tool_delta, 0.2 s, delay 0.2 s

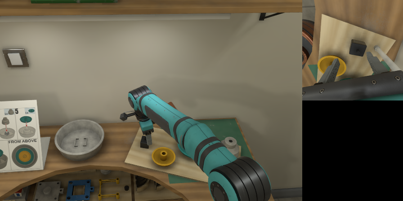R 7 947 901, 12 99 4, -27 0 96, 72. Camera 1034, 2 64 77, 100 -3 0

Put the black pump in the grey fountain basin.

R508519510505503540500
